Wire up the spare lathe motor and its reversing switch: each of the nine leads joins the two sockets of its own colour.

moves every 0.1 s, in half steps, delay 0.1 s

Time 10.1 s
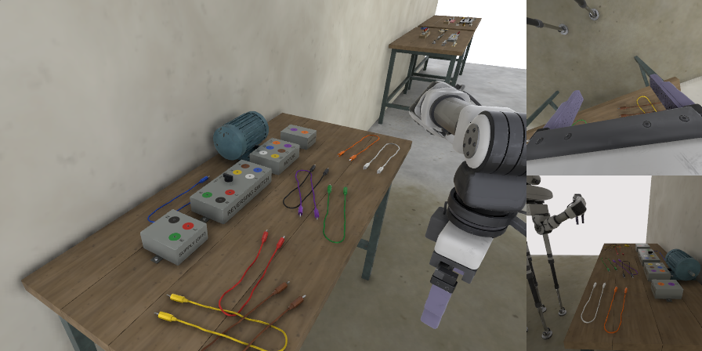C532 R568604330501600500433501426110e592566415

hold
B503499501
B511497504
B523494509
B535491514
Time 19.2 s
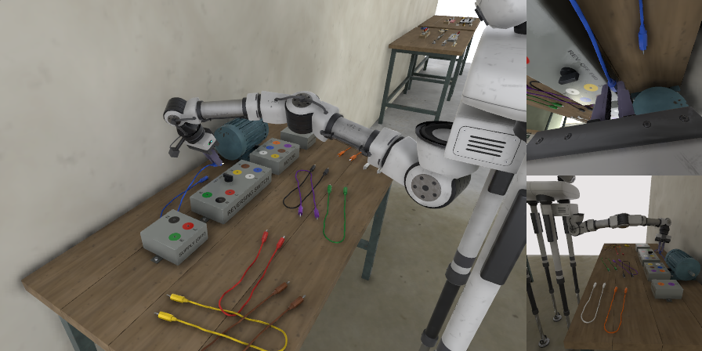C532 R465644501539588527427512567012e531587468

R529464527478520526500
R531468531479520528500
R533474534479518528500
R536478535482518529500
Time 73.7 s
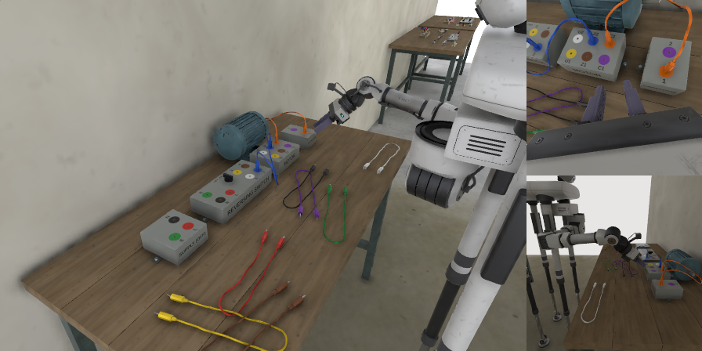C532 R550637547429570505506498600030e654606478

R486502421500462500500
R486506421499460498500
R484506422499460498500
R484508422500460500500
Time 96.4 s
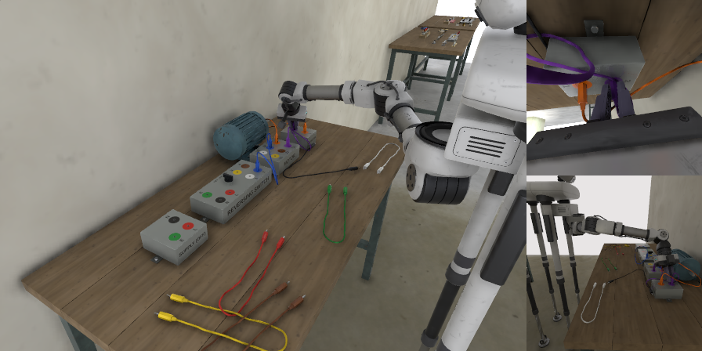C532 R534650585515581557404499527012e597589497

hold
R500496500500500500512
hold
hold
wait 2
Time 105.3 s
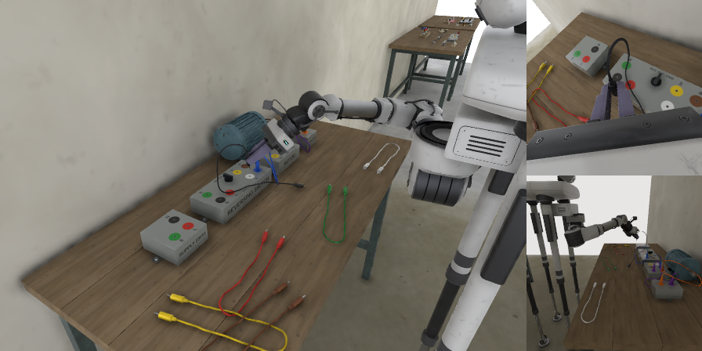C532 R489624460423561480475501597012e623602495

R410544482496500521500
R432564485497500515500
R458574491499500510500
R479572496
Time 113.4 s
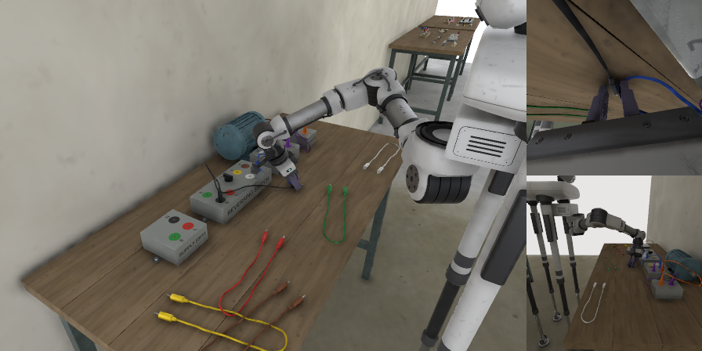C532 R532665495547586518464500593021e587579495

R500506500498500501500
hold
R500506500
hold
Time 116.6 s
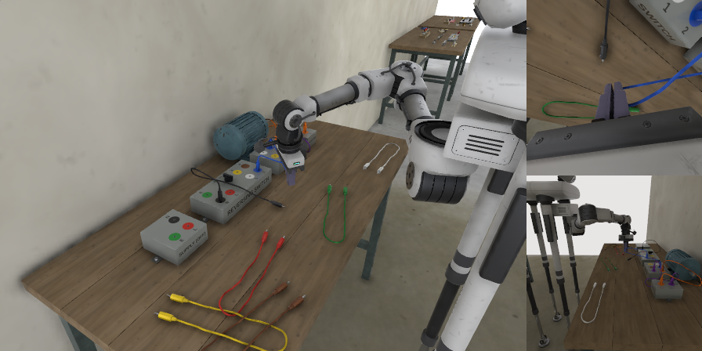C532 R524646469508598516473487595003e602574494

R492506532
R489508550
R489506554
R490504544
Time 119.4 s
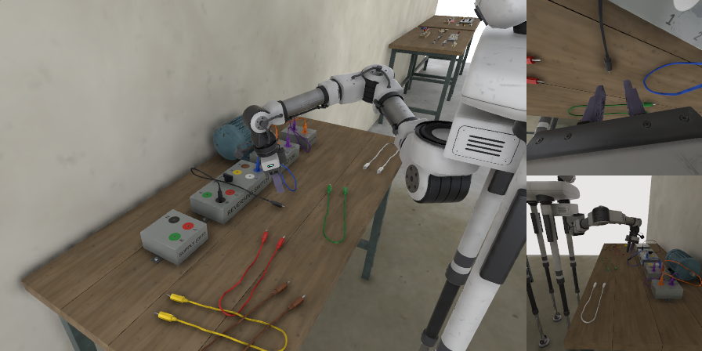C532 R516650468532595504496498600031e583577494

R485538494495516487500
R495530498499508494500
R497518499
hold
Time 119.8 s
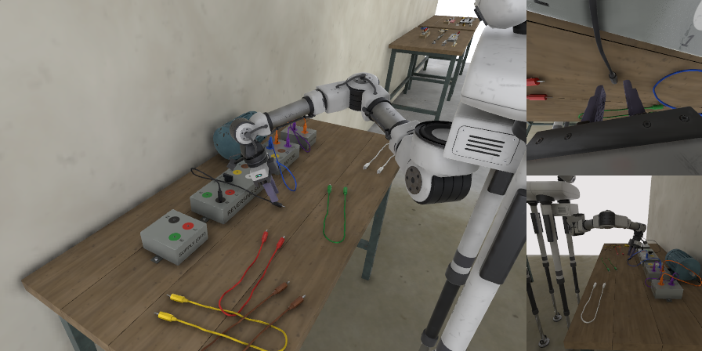C532 R513657467540592498506500600031e574582494

R500500500500500500500
hold
R503500501500502500490
R507510501498504501500
R513520499499506503500
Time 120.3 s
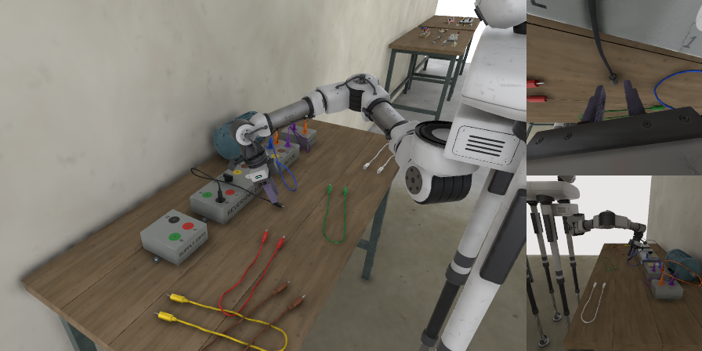C532 R513658467540592498507500600031e574583494

R513526499499506503500
R507524501
R502516499
R500510500
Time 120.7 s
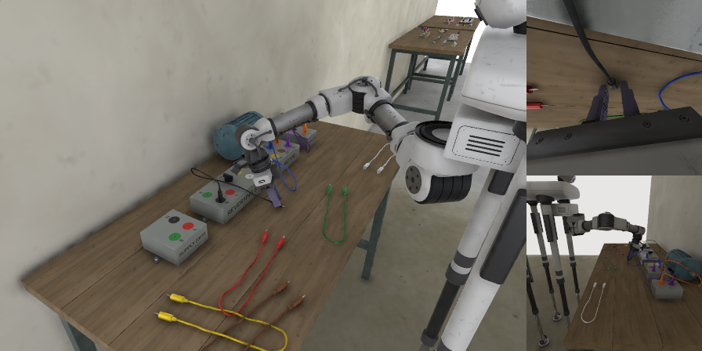C532 R515663467539592496510500600021e576585495

hold
R500502500
R500500500500500500479
hold
hold
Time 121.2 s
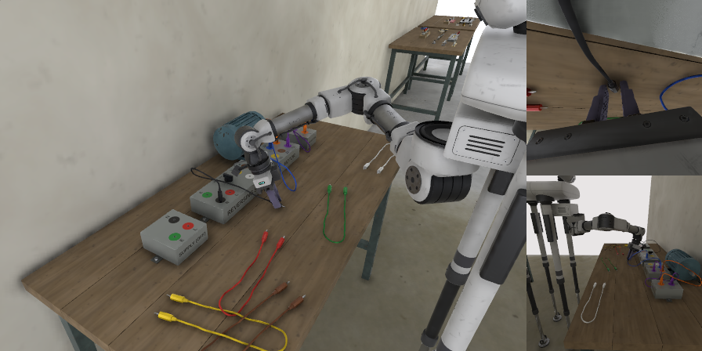C532 R515664467539592496510500600021e576585495

hold
hold
hold
R500496500
R497478499
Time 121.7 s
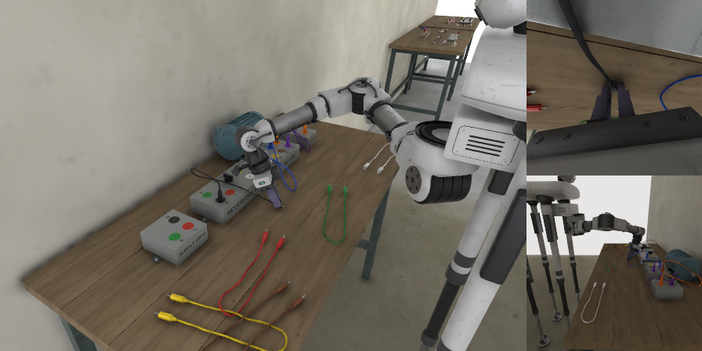C532 R515664467539592496510500600012e576585495

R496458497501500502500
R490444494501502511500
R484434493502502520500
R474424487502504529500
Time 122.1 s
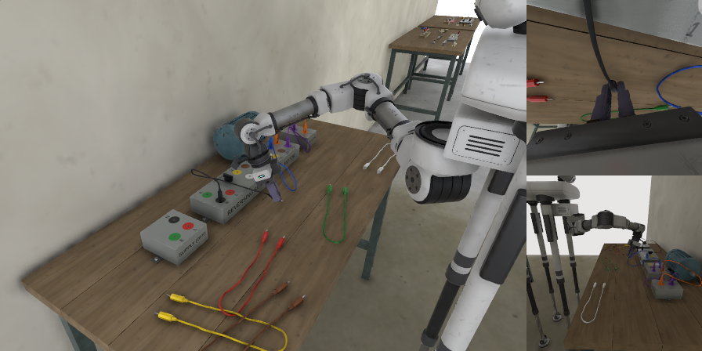C532 R514656466536593496510500599012e578581494

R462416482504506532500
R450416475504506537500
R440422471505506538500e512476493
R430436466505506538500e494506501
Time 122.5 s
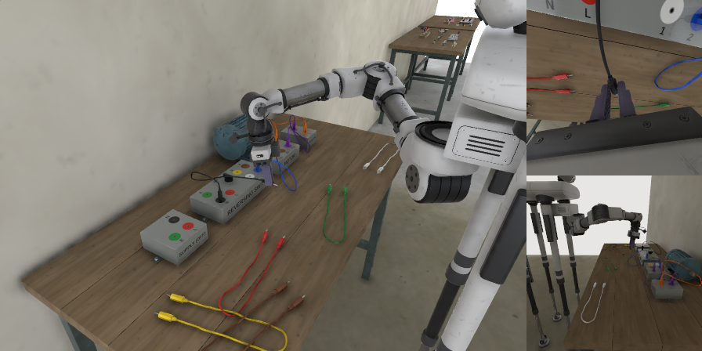C532 R507640462514599498514500599014e584573493

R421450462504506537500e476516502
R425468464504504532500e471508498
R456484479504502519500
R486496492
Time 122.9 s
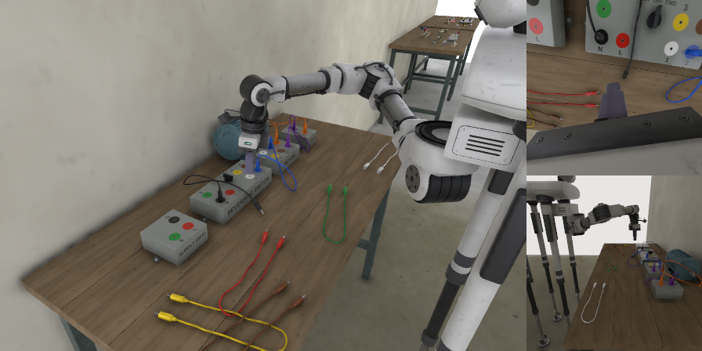C532 R491629455488599502517500599000e581574493

hold
hold
R510510501500508496530
R520520503498516492500
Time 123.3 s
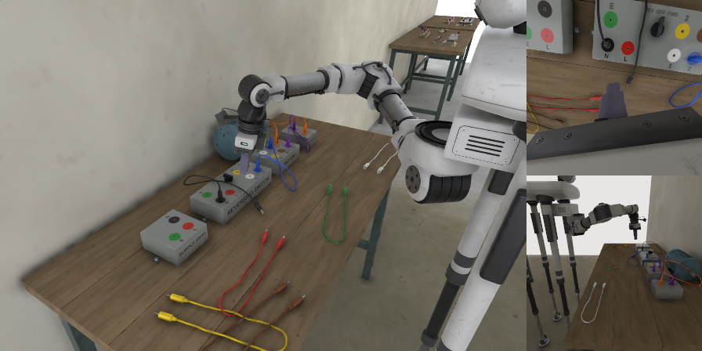C532 R490628454486599502518500598000e580573492

R531534506496522489500
R538542506495528487500
R536550507494532485500
R533554507493532483500
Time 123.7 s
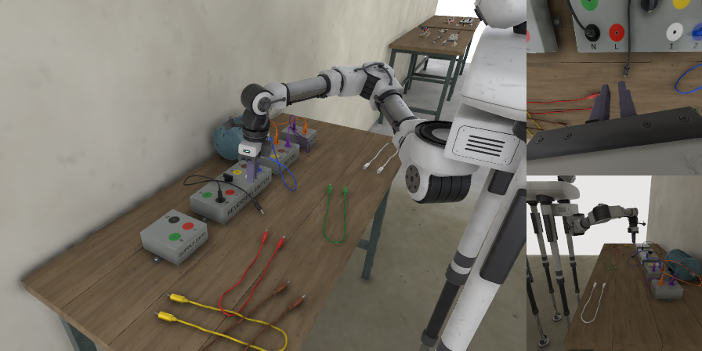C532 R496636455495600501535501594022e581574493

R528558509490532483500
R522558511491532484500
R511556512490530487500
R504552511491528489500
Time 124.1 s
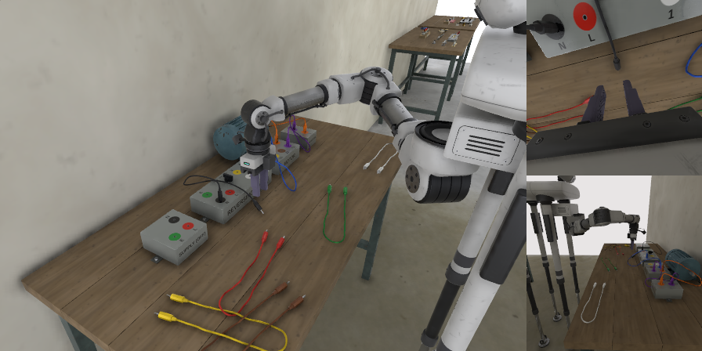C532 R502648457506600495556501583030e582578494

R499544510493520492500
R495532507495510496500
R496518505
hold
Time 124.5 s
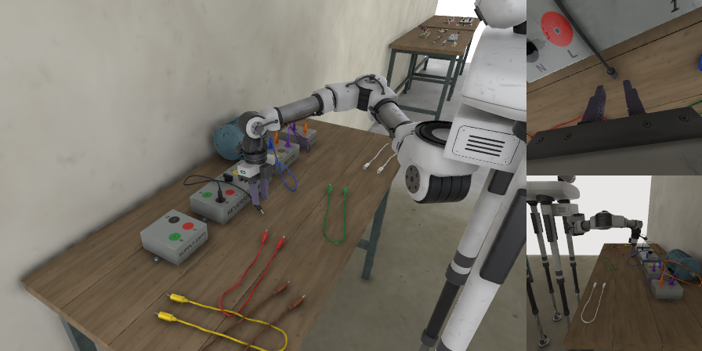C532 R502656459510599490565501576030e580583495

hold
hold
R499512503505494497491
R498524505510488492500
R494528506508490493500
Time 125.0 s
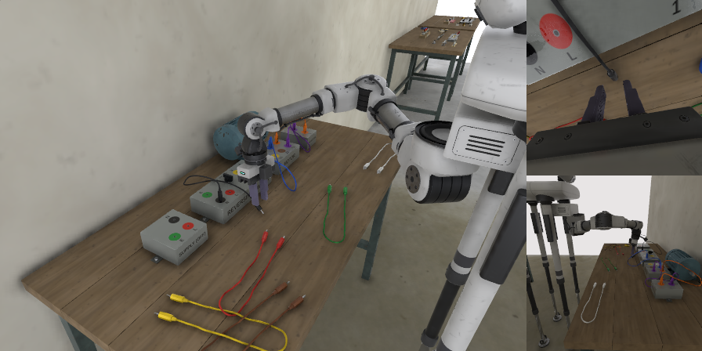C532 R501657459511599491564500577030e579584495

R490522508
R492516507
R496508505
R498504501
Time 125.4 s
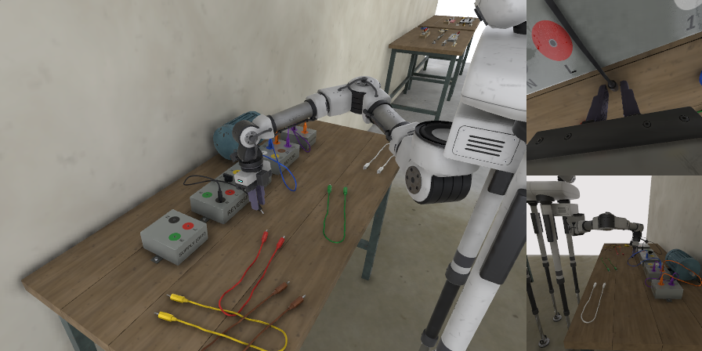C532 R500662461514599495561495579021e575585495

hold
hold
R500500500500498500479
hold
R500500500500500500500
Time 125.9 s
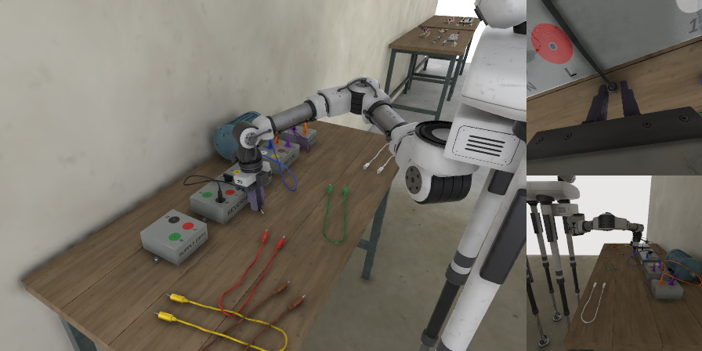C532 R500662461514599495560496580021e575585495

hold
hold
hold
R500496500
R504478495
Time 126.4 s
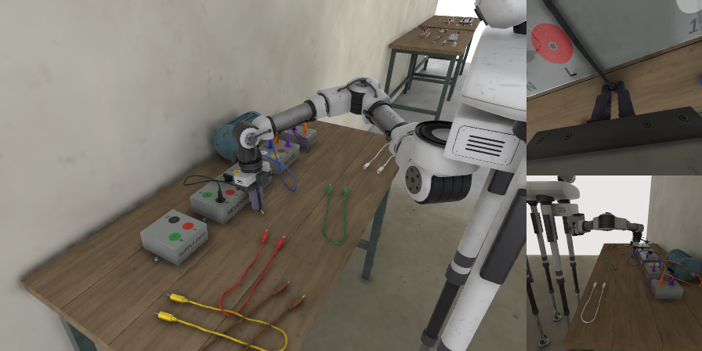C532 R500662461514599495560496580012e575585495

R509456488501500502500
R507434484508502510500
R503418485511504516500
R491402484515504523500e526448490
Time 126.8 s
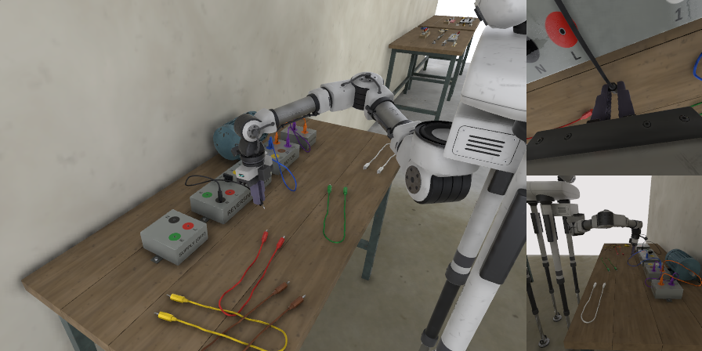C532 R501654459511599497561496579012e578580494

R476396481518504524500e512472493
R451408474519504526500e481484490
R427426468520506528500e447500486
R405448461522506527500e424494478
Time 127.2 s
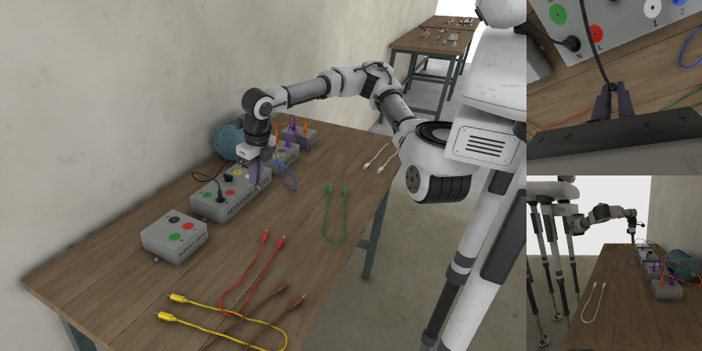C532 R496634455494599509564497577012e580573492

R396468457522506527500e412494469
R392482455522504527500e405508466
R391492453522504527500e404512460
R391504453522506527500e405504450
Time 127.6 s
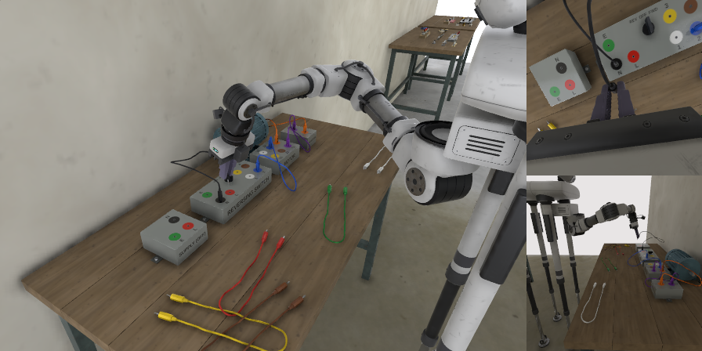C532 R475626446476594525567498574012e562573486

R394514454522506527500
R403528458521506525500
R416542464520504523500
R435554474514502517500
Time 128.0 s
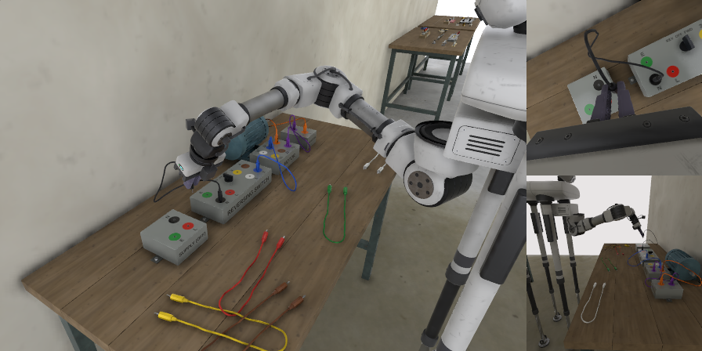C532 R454628437461583540571499571012e543574475

R455560481508502510500
R476560490
R488550495501500502500
R497530499
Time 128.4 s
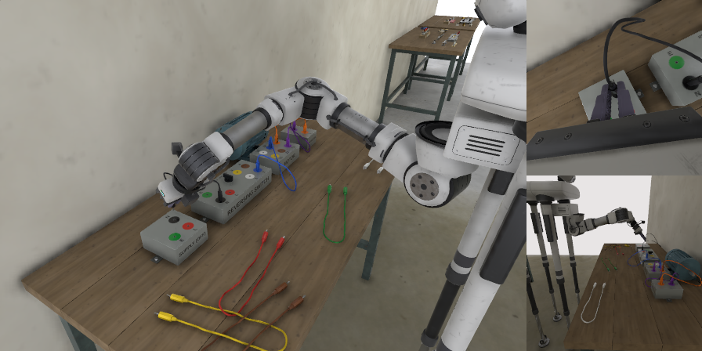C532 R444640432456577546572500570012e534579468

hold
R500502500
hold
hold
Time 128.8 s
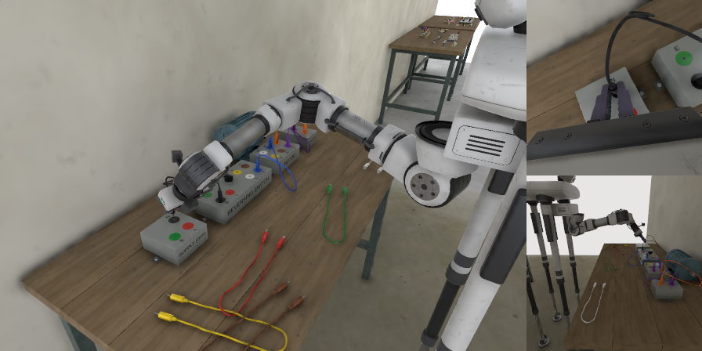C532 R443643432455577546571500570012e533581468

R500506504503500501500
R498510505
R499514503
R500514500
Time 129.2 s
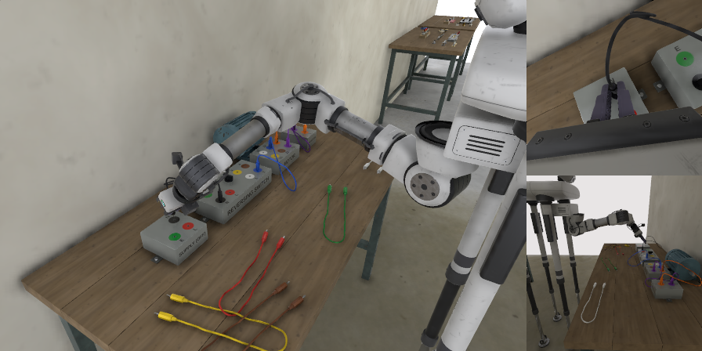C532 R443645433455576547571500570012e533582468

R500514500
R500512500
R501514502
R500520500
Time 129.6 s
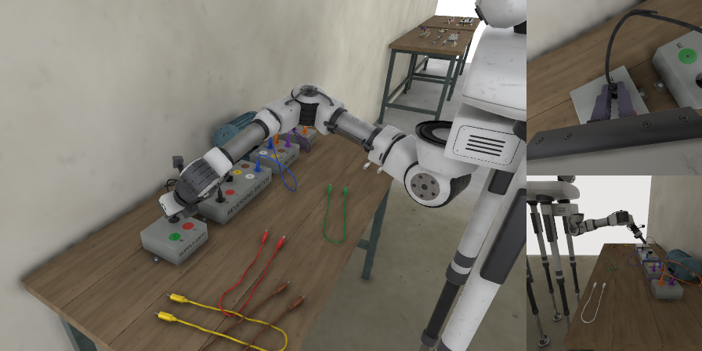C532 R443647433455576547572500570012e532583468

R498524501
R498528501
R498534501
R498538501
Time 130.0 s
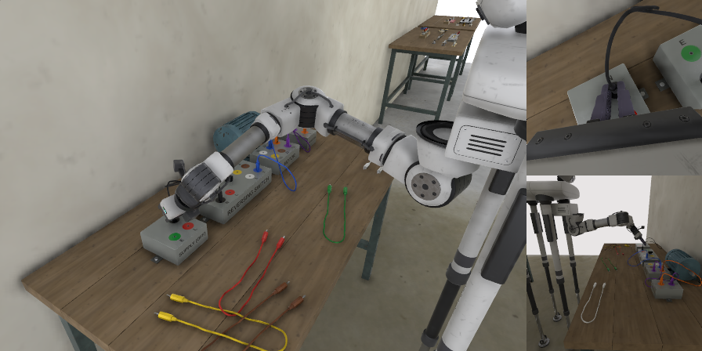C532 R443650433454575547572500570012e532585468

hold
hold
R500522500
R500512500
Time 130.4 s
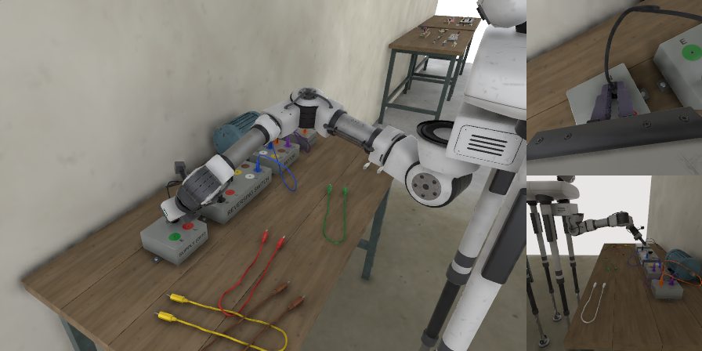C532 R443650433453574548572500570012e532585468

R500504500
R500496500
hold
hold
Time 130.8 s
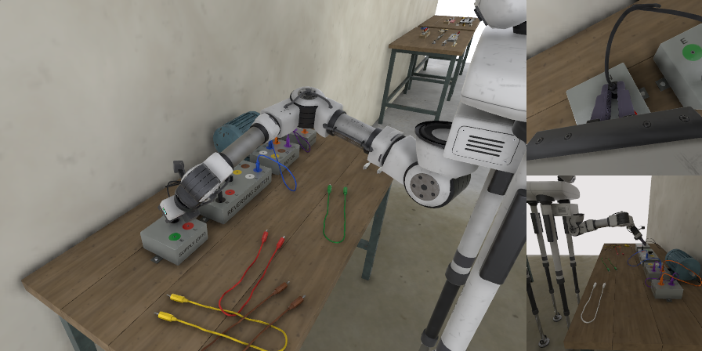C532 R443650433455576547571499570012e532585468

hold
R500496500500500500512
hold
hold
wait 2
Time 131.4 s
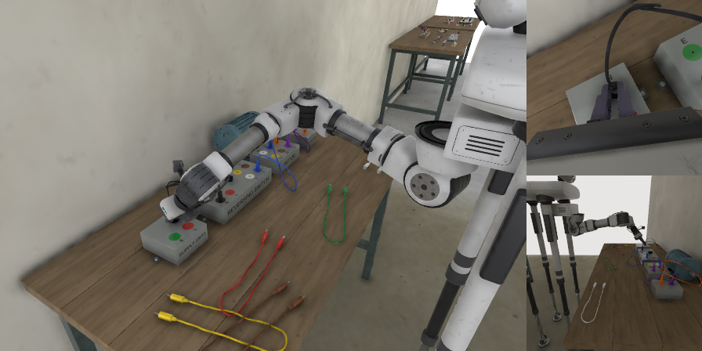C532 R443650433455576546571500570017e532585469

hold
R504496495
R514482488
R529468482500502500500
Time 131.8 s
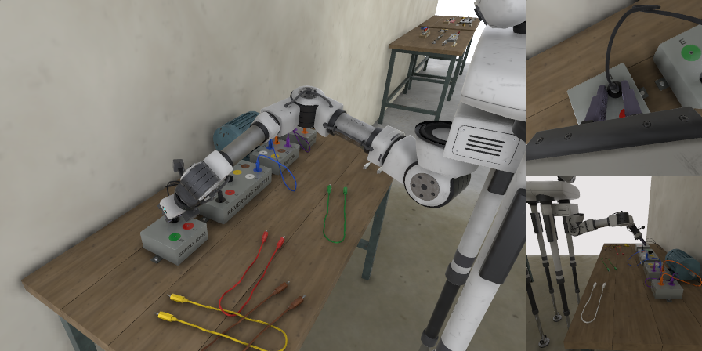C532 R444649432455576547571500570024e532585468

R544458485500506500500
R562456495499510498500
R580462512497516499500
R593472528496522497500
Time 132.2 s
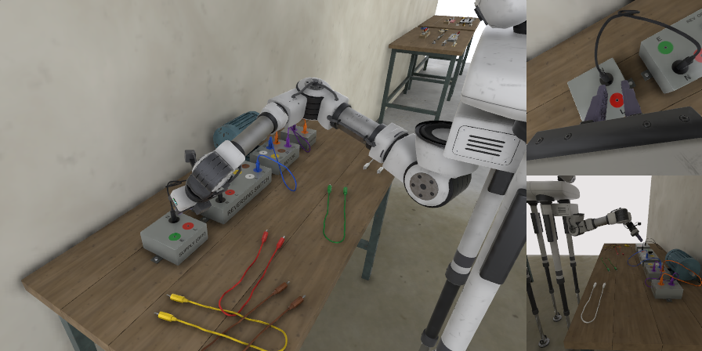C532 R454640430457577548575500566024e535579470

R600482540496524497500
R600492547495526496506
R600498552495526496500
R601502554496526497500
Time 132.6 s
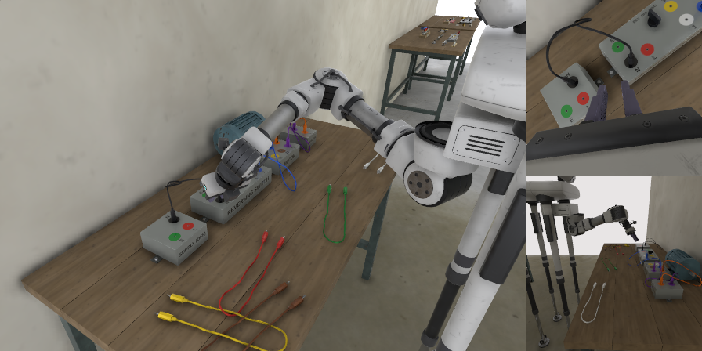C532 R475637439467579552585500552024e546575478

R600506556496526497500
R600508556496526497500
R598510557496526497500
R597512556496526497500
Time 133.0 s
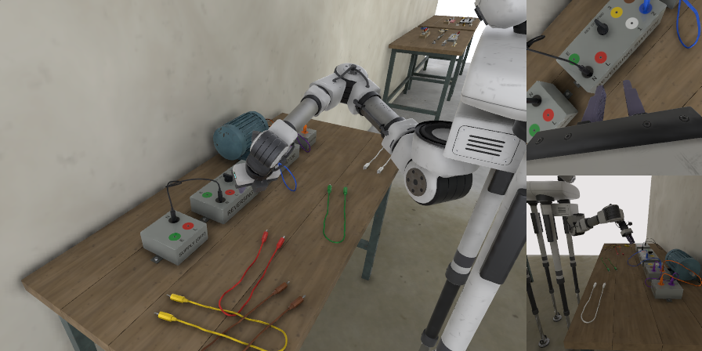C532 R495638450478580555593501536030e562574487

R596514557496526497500
R596516557496524497500
R596516557495524498500
R594518557495526498500
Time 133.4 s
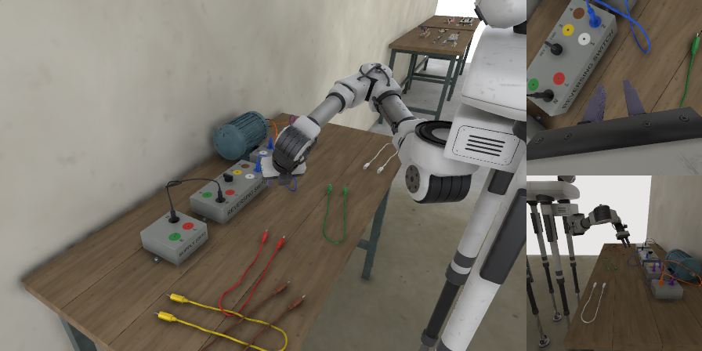C532 R515641462489582556598500520030e581575493

R594520557495526498500
R594524557496524497500
R593526556497524499500
R589530556497524499500
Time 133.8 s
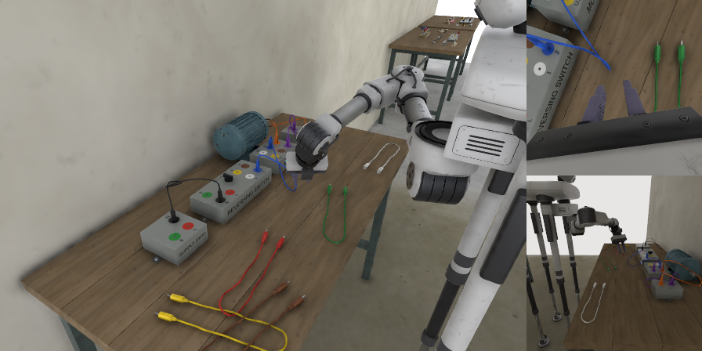C532 R535645474499584554600500502030e604577495

R585536558495526498500
R578540553495524498500
R568542544496520500500
R553542530498514501500
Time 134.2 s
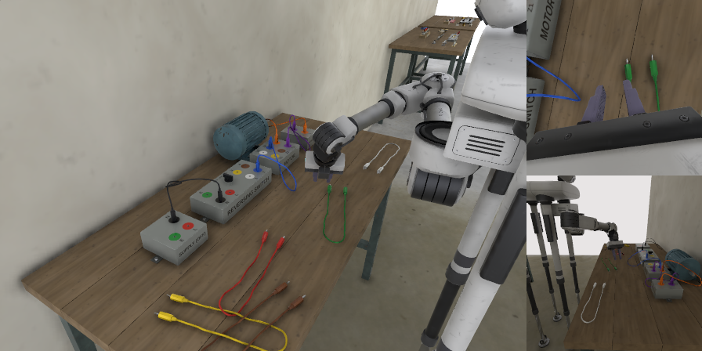C532 R552653485508586550599500484030e626581492

R535540517500510500500e529512491
R516530507500506500500
R504514503
hold
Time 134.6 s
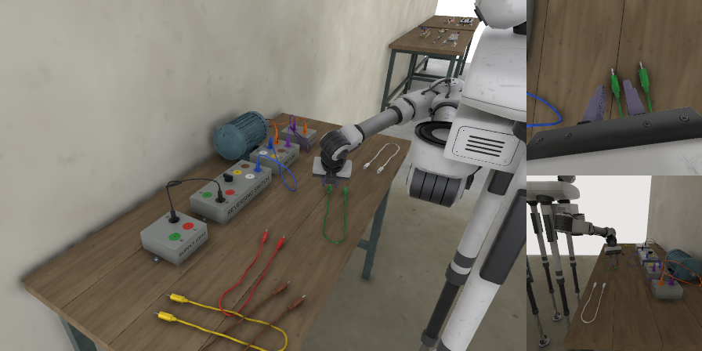C532 R558660488511587549598500478030e634584489

R500500500
hold
R502504503500500500491
R503512510
R504520511500498500500
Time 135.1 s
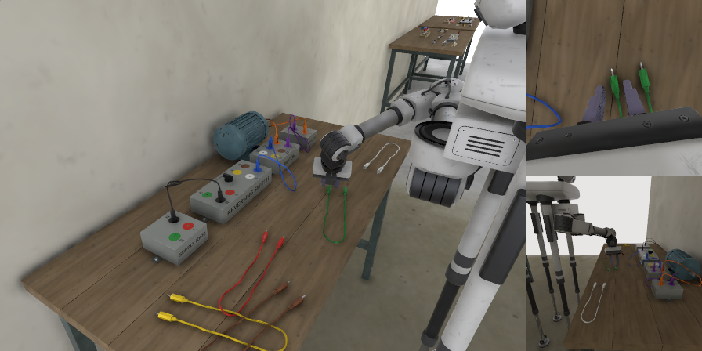C532 R559661489511586549598500478030e634585489

R504522507
R502516503
R500510500
R498506501
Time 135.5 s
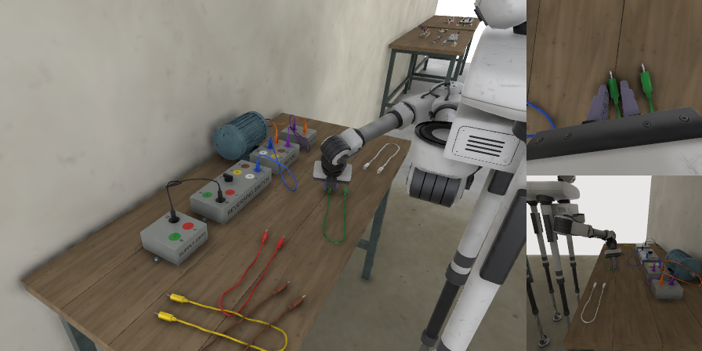C532 R559665490511587549598500479021e635587489

hold
hold
R500500500500500500479
hold
hold
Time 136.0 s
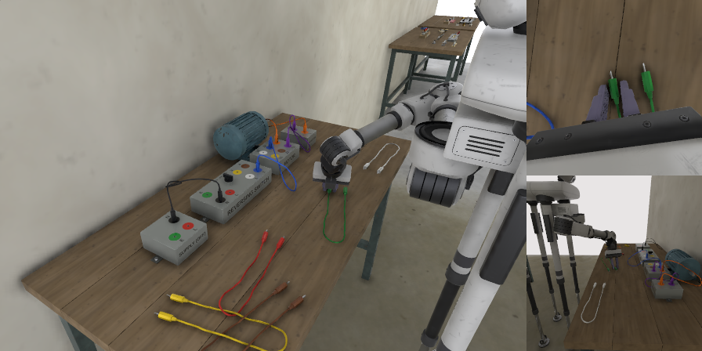C532 R559665490511586549598500479021e634587490

hold
R499496498
R496476493498500501500
R491454484497502502500
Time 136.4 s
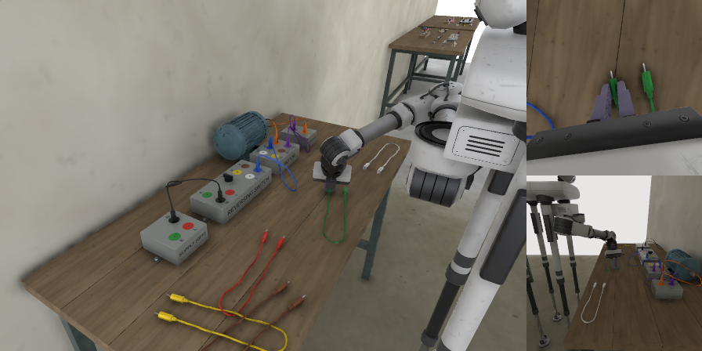C532 R559665490511587549598500479012e634587490

R479444462489506504500
R465446437480508505500
R451460417473510506500
R444472408470510508500
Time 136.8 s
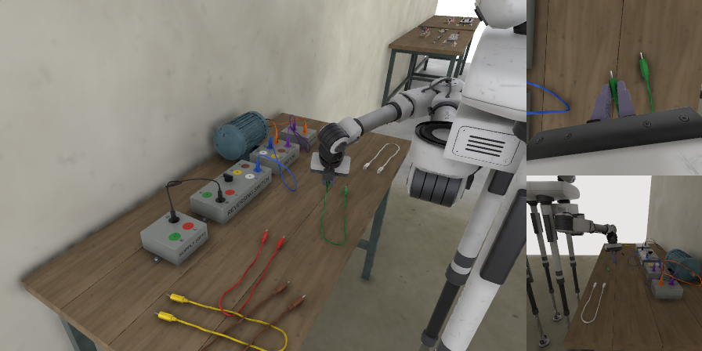C532 R555655482510590542597501476012e632584490

R439478403469510510500
R439478403469510510500
R439474403471512509500
R438472406471512509500
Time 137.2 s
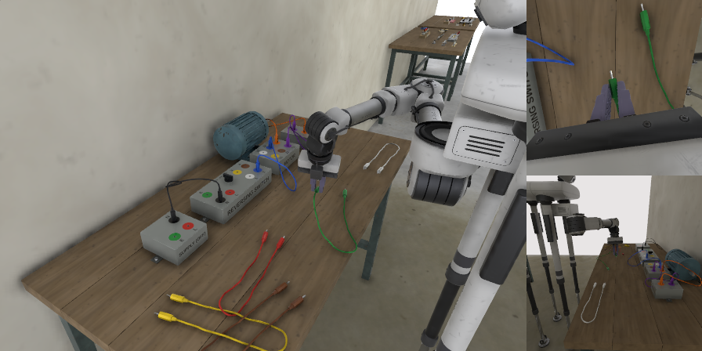C532 R543649463507597522595501468012e617587495

R437468407470510512500
R435466408471510514500
R435464408471512514500e430516507
R436464410471512514500e430518502
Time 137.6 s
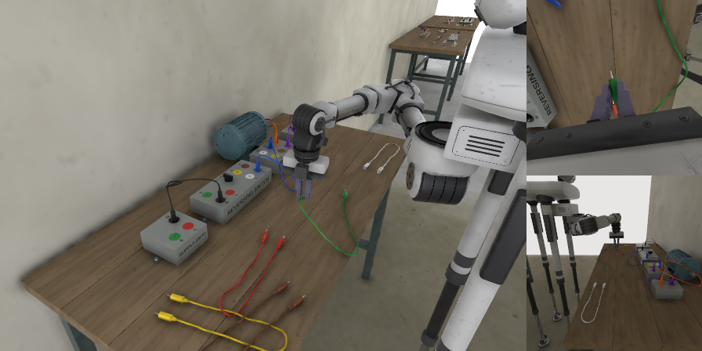C532 R530642443500600501592500460012e602588498

R435464413471510514500e430516498
R433462414471510514500
R430460415472512516500
R424458421473512517500e445478487
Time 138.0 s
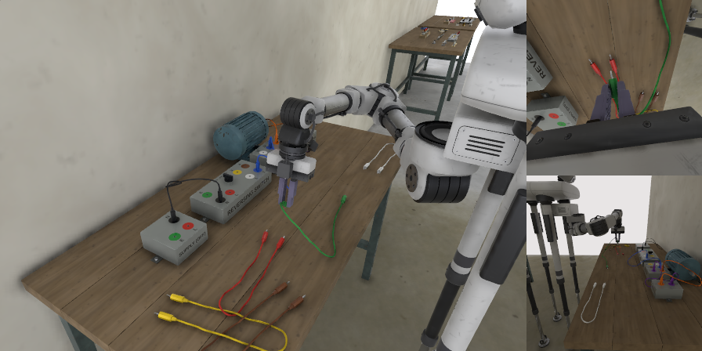C532 R516635425490598482588500453012e587590498

R418458427473510517500e460438481
R413458434473510517500e470416475
R404460455473512517500e468450479
R396462478474512519500e464496488
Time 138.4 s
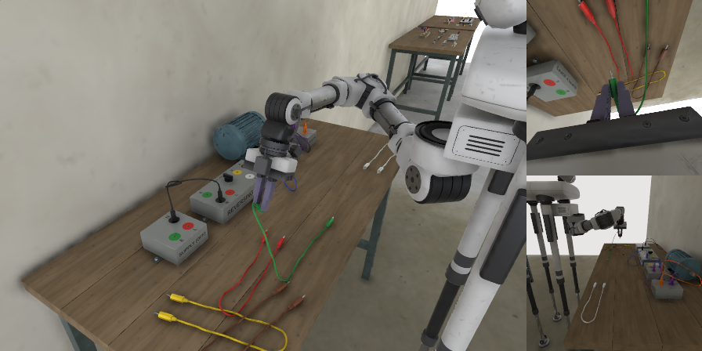C532 R500626409477591465584500446012e577580494

R391468501474512519500
R392474519477512520500
R390478529477512520500
R390484532477512520500
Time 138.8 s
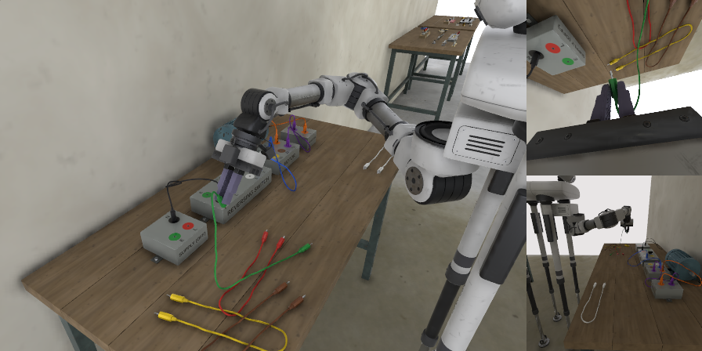C532 R478619407463580452579500439012e570583492

R393502530477510520500
R401522528479512521500e471574498
R423554522479512521500
R450580517481512520500
